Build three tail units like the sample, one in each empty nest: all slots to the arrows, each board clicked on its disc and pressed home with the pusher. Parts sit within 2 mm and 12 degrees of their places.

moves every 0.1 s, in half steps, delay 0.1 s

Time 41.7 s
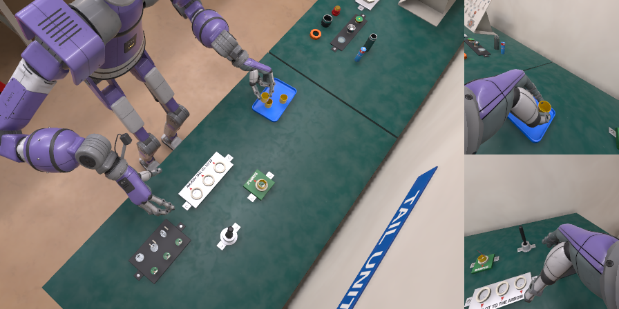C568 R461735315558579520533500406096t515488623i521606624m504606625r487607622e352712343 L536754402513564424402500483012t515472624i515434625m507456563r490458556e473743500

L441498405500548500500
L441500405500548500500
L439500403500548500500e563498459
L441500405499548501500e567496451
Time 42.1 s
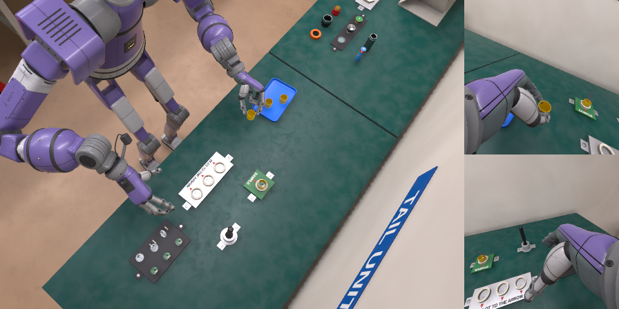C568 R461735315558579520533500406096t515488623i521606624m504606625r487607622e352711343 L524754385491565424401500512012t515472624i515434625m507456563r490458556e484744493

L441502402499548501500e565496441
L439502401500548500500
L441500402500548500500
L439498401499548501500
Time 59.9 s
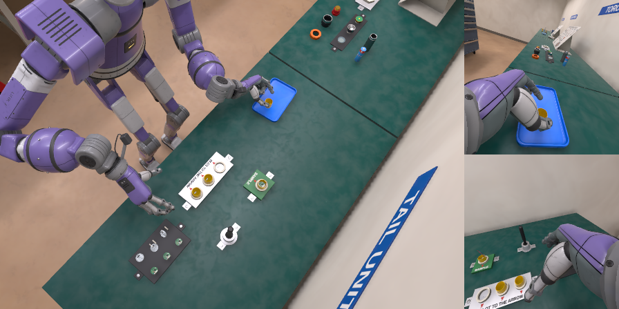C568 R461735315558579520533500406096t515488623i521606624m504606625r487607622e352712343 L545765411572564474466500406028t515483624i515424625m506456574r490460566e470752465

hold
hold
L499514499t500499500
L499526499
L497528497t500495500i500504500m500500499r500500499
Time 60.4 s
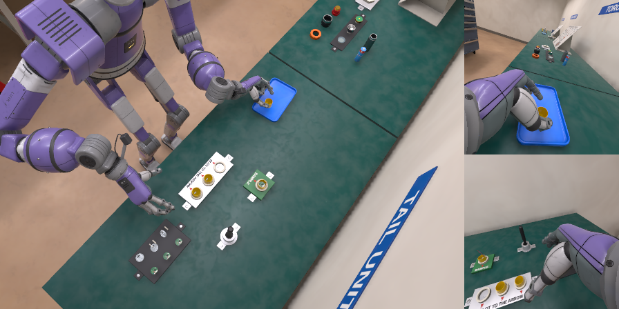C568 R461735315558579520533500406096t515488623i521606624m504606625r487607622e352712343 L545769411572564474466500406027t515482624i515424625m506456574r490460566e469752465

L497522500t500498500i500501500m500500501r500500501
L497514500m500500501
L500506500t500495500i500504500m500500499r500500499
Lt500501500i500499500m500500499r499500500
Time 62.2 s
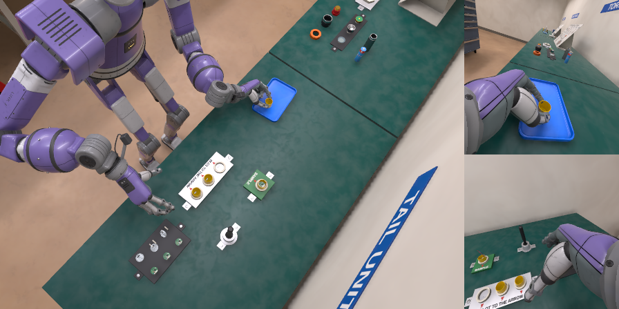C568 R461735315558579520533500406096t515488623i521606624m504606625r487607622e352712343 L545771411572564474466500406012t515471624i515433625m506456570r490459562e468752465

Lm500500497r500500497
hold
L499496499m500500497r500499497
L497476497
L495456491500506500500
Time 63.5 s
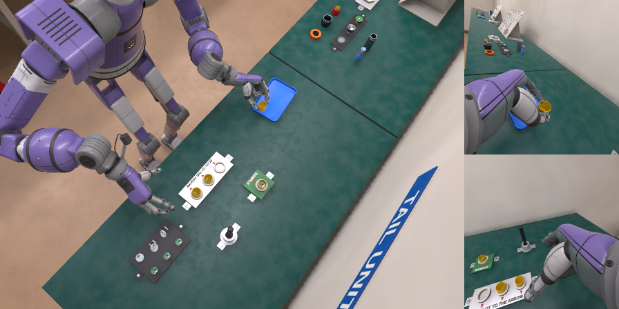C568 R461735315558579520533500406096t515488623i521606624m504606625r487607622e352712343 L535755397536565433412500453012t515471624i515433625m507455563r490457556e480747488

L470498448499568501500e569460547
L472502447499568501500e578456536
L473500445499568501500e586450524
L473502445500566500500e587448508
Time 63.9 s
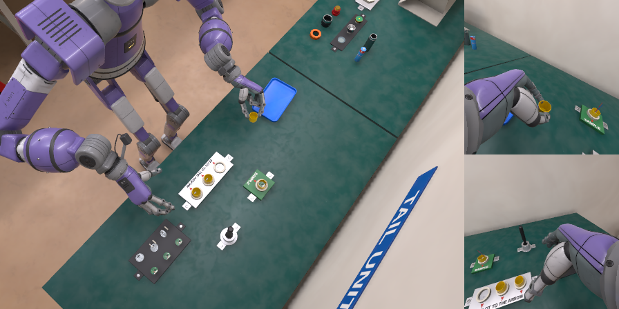C568 R461735315558579520533500406096t515488623i521606624m504606625r487607622e352712343 L526755384496565424400500506012t515471624i515433625m507455563r490457556e495738496

L473500443500568500500
L473500443499570501500
L473500443499568501500
L476500443499566501500
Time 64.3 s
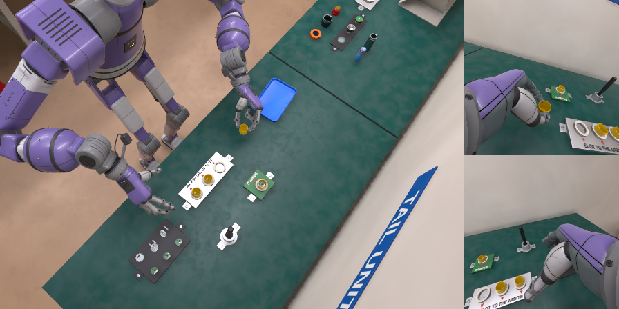C568 R461735315558579520533500406096t515488623i521606624m504606625r487607622e352712343 L518755372460564435415500552012t515471624i515433625m507455563r490457556e514727492

L479498446500558500500
L483498453500552500500
L481502457501548501500
L486504456500548500500e536464422
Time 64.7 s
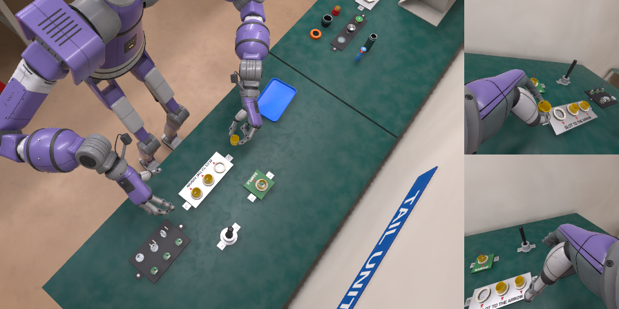C568 R461735315558579520533500406096t515488623i521606624m504606625r487607622e352712343 L512755363438564455441500581012t515471624i515433625m507455563r490457556e528714479

L484504454501548499500e511496418
L477510453500552500500
L473516448500560500500
L470526448500564500500
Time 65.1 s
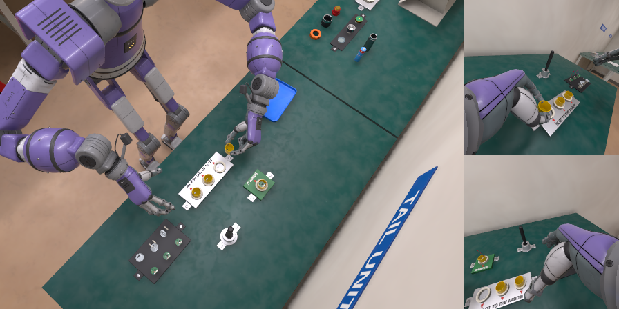C568 R461735315558579520533500406096t515488623i521606624m504606625r487607622e352711343 L509757355427564477469499595012t515471624i515433625m507455563r490457556e528716459

L472528450499562499500
L476534460499552499500
L484532474500536500500
L495528489500518500500
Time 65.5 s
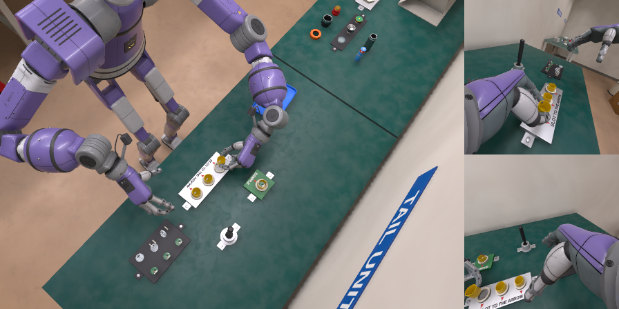C568 R461735315558579520533500406096t515488623i521606624m504606625r487607622e352711343 L503763347423564509512500599012t515471624i515433625m507455563r490457556e519717433

L500518497
hold
hold
hold
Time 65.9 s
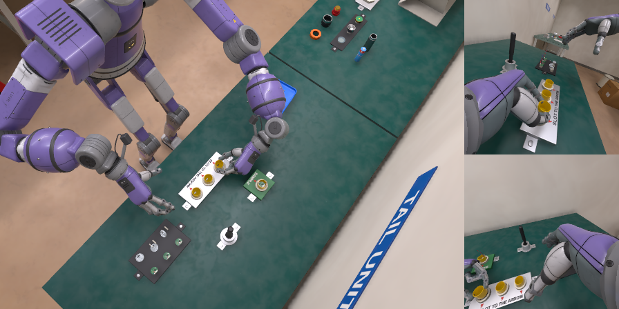C568 R461735315558579520533500406096t515488623i521606624m504606625r487607622e352711343 L502766346424564511515501599012t515471624i515433625m507455563r490457556e517716429

hold
hold
L501502501
hold
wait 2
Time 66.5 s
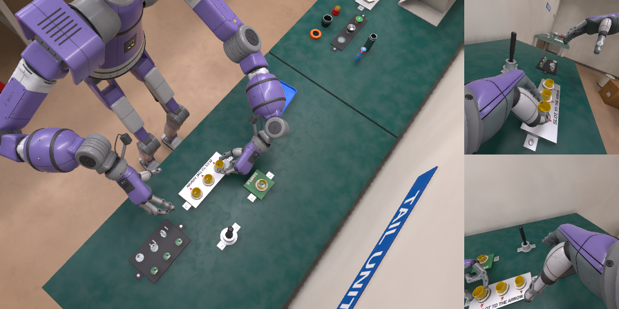C568 R461735315558579520533500406096t515488623i521606624m504606625r487607622e352711343 L503766346424564511514500599012t515471624i515433625m507455563r490457556e517716430

hold
L500506500
L501510499
L500512500
L500510500
L500512500
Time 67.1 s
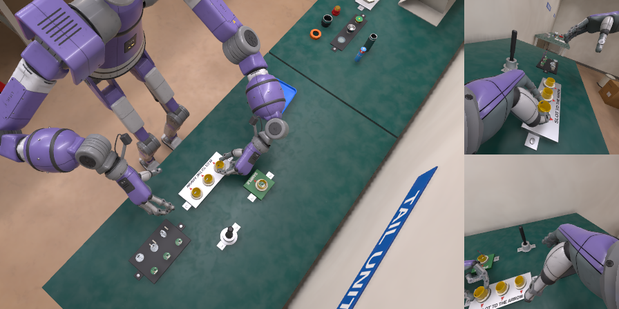C568 R461735315558579520533500406096t515488623i521606624m504606625r487607622e352711343 L503768346424564511514500599012t515471624i515433625m507455563r490457556e516717428

L500512500
hold
hold
hold
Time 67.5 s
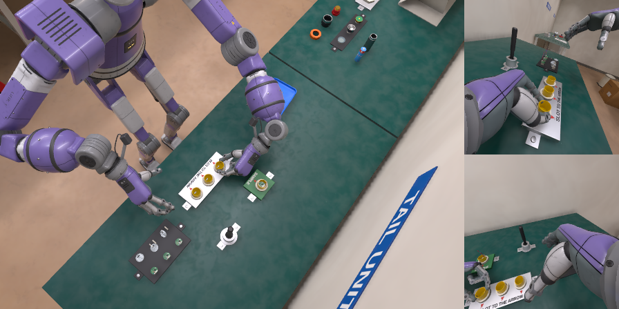C568 R461735315558579520533500406096t515488623i521606624m504606625r487607622e352711343 L503769346424564511514500599013t516472624i515433625m507455563r490457556e515717427

Lt500496499i500504499
Lt500501500i500501500
Li500499500
Lt500502500i500498500
Lt500502500i500498500
Lt500503500i500497500
Lt500508500i500493500m500501504r500502504
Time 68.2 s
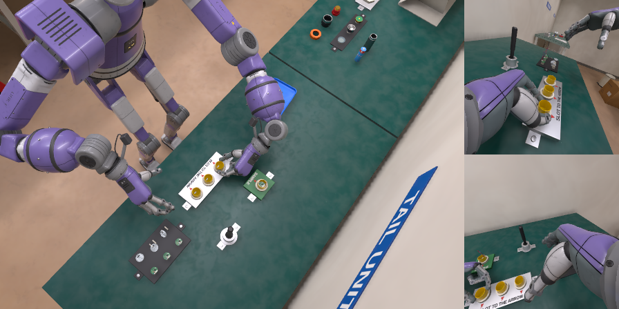C568 R461735315558579520533500406096t515488623i521606624m504606625r487607622e352711343 L503770346424564511514500599017t516475624i515430625m507455563r490457556e515717427

Li500494500m500501506r500501505
Lt500506500m500500507r500501505
Lm500500506r500501506
Lm500500505
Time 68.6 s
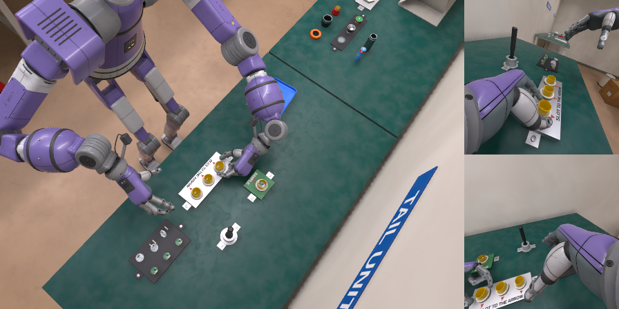C568 R461735315558579520533500406096t515488623i521606624m504606625r487607622e352711343 L503770346424564511514500599027t516482624i515424625m507456571r490459563e515717428

Lm500500504r500501504
hold
hold
L501488501
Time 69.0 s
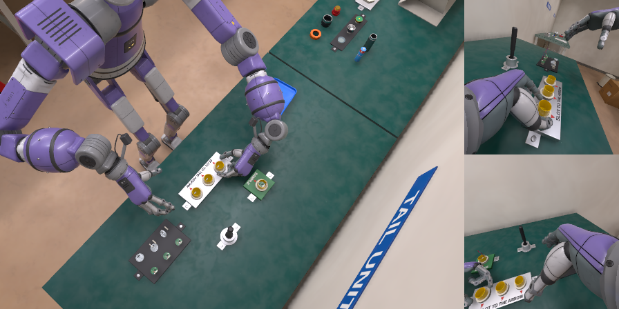C568 R461735315558579520533500406096t515488623i521606624m504606625r487607622e352711343 L503770346424564511514500599027t516482624i515424625m507456574r490460566e515717428

L506466503
L514456512500494497500
L520462525500480494500e547496582
L526472536500468494500e551500606
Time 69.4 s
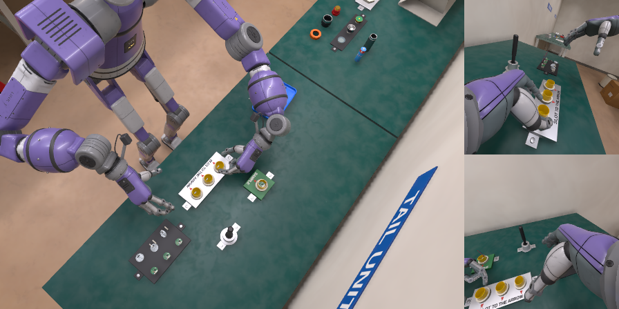C568 R461735315558579520533500406096t515488623i521606624m504606625r487607622e352711343 L506762350425566504505500600027t516482624i515424625m507456574r490460566e522716437

L528476542500464494500
L530476543500464494500
L531476542500464494500
L530478541500466494500
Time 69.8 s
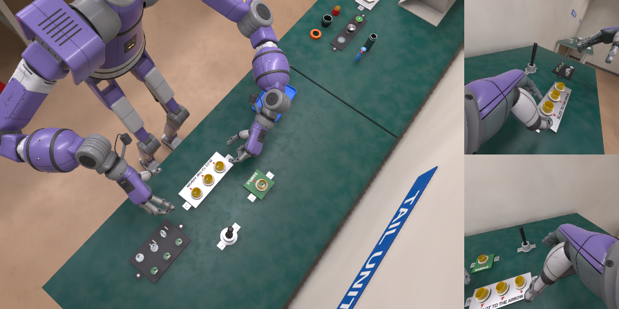C568 R461735315558579520533500406096t515488623i521606624m504606625r487607622e352712343 L512758357429569487482500598027t516482624i515424625m507456574r490460566e529714459

L531478542500466494500
L531478542503464494500
L533478543503464494500e516456570
L530478541503464494500
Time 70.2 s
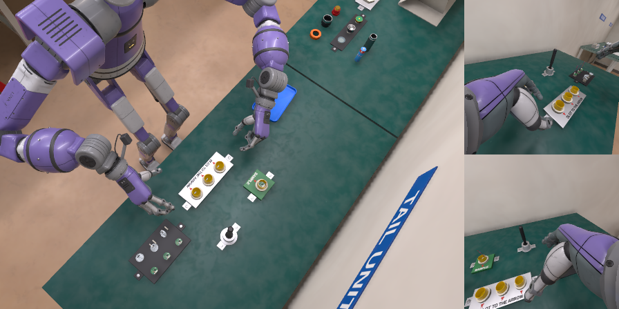C568 R461735315558579520533500406096t515488623i521606624m504606625r487607622e352712343 L519753365438573471458500591027t516482624i515424625m507456574r490460566e532707475

L531478542503464494500
L530476541504464496500
L531476542504464496500
L531478539504464496500
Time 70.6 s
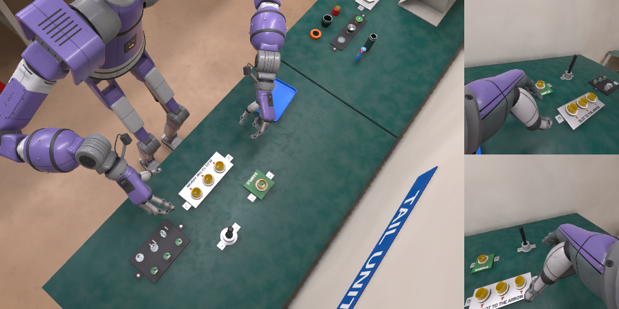C568 R461735315558579520533500406096t515488623i521606624m504606625r487607622e352712343 L527748374452576457434500575027t516482624i515424625m507456574r490460566e532702487

L529482536504466496500
L525484532504470496500
L519488523503478497500
L512492513501488499500
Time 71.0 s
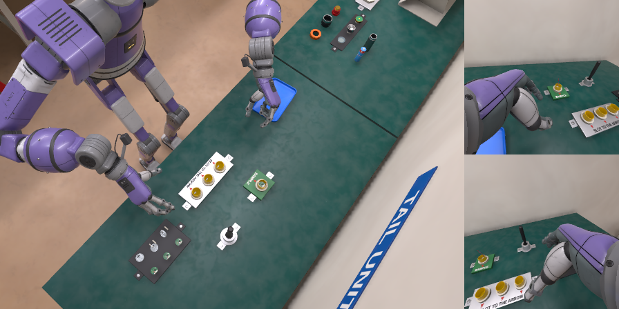C568 R461735315558579520533500406096t515488623i521606624m504606625r487607622e352712343 L532745380462578451421500561027t516482624i515424625m507456574r490460566e530701494

L504496504501496499500
hold
hold
hold
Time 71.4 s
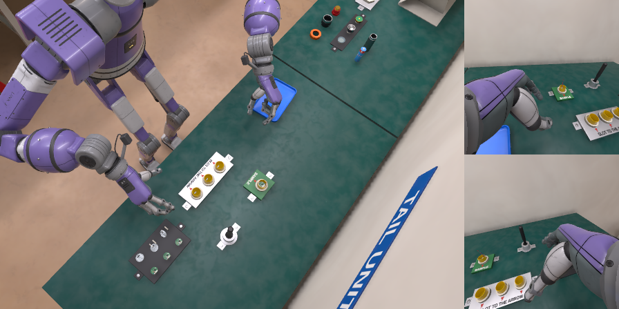C568 R461735315558579520533500406096t515488623i521606624m504606625r487607622e352712343 L532745380463579451420500560027t516482624i515424625m507456574r490460566e529701494

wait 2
Le493514501
Le483534502
Le477548502
Le475552499
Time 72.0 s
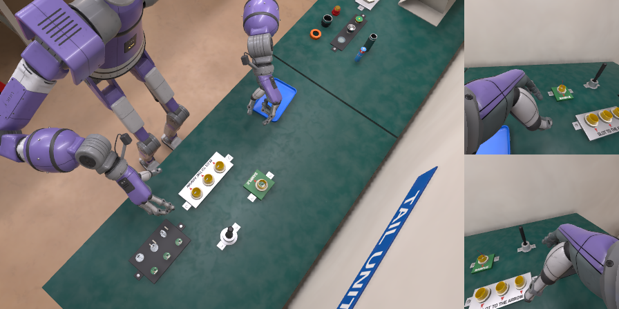C568 R461735315558579520533500406096t515488623i521606624m504606625r487607622e352712343 L532744380463579451420500560027t516482624i515424625m507456574r490460566e527707494

Le469554496
Le466556493
Le462560489
Le459564483
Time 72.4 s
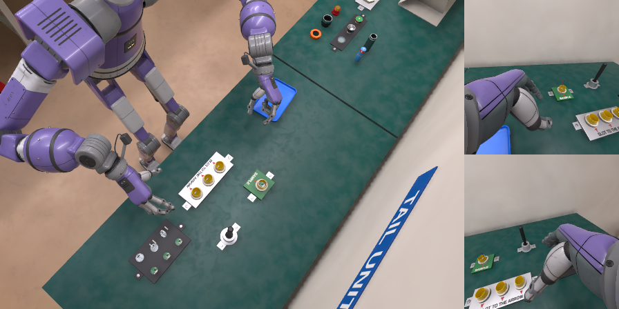C568 R461735315558579520533500406096t515488623i521606624m504606625r487607622e352712343 L532745380463579451420500560027t516482624i515424625m507456574r490460566e520719493

Le454564477
Le451564472
Le449562466
Le463540475
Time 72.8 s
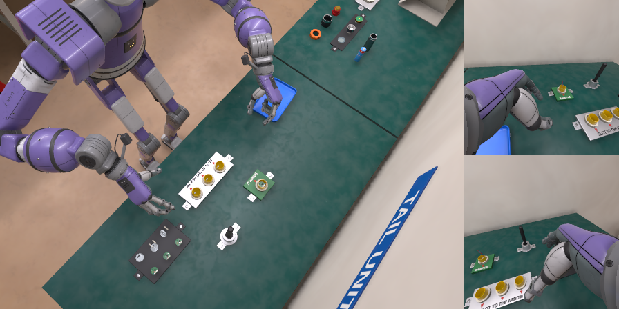C568 R461735315558579520533500406096t515488623i521606624m504606625r487607622e352712343 L532745380463579451420500560027t516482624i515424625m507456574r490460566e510732488

hold
hold
hold
hold
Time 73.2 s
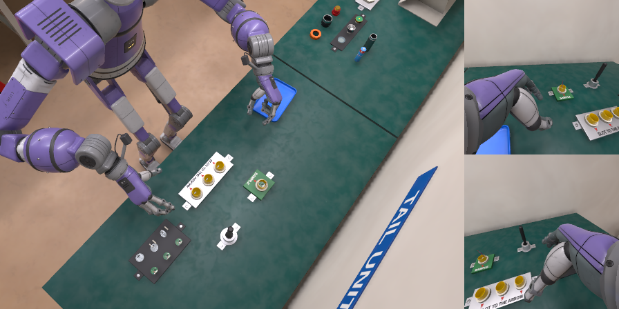C568 R461735315558579520533500406096t515488623i521606624m504606625r487607622e352711343 L532745380463579451420500560027t516482624i515424625m507456574r490460566e508734486

hold
B500498500
B500494500
B500489500
B499485500
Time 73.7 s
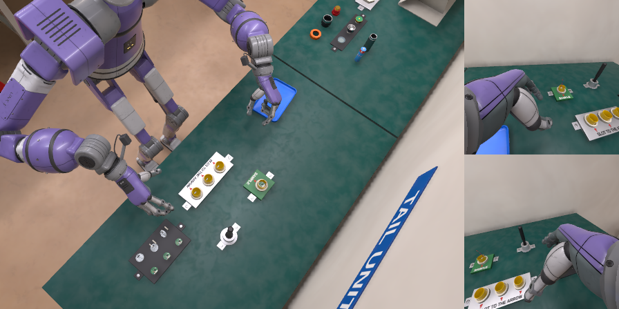C568 R460735313558579520533500406096t515488623i521606624m504606625r487607622e350711341 L530745378463579451420500560027t516482624i515424625m507456574r490460566e507734485

B499481500
B499478500
B500474500
B500471500
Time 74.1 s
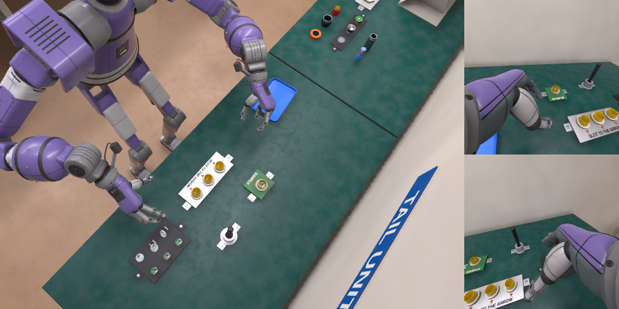C568 R453735305558579520533500406096t515488623i521606624m504606625r487607622e344711334 L524745371463579451420500560027t516482624i515424625m507456574r490460566e501734478

B499468500
B499466501
B499464501
B499463500
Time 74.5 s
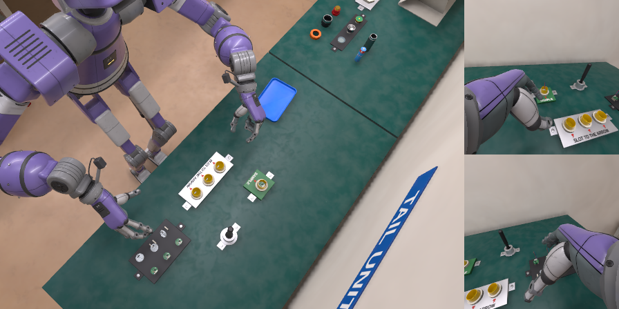C568 R444735294558579520534500406096t515488623i521606624m504606625r487607622e336711323 L514745360463579451420500560027t516482624i515424625m507456574r490460566e492734467

B499461500
B499460500
B499460500
B499460500
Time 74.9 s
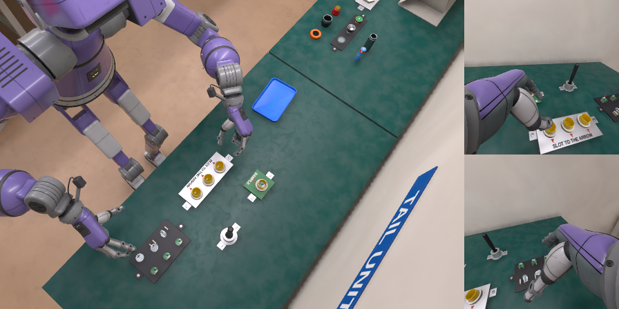C568 R435735283558579520534500406096t515488623i521606624m504606625r487607622e325711311 L505745349463579451420500560027t516482624i515424625m507456574r490460566e481734455

B499460500
B499462501
B499464501
B499465500
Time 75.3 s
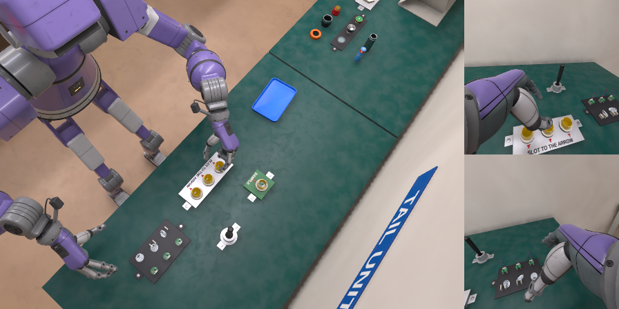C568 R424735271558579521534500406096t515488623i521606624m504606625r487607622e315711299 L495745337463579451420500560027t516482624i515424625m507456574r490460566e470734443

B499468500
B499471500
B499474500
B499477500
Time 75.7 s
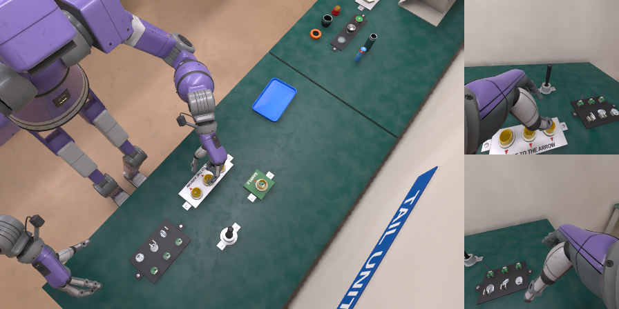C568 R415735261558579520534500406096t515488623i521606624m504606625r487607622e306711289 L486745326463579451420500560027t516482624i515424625m507456574r490460566e462734433

B499480500
B500485500
B500489500
Lt499500500 B500493500
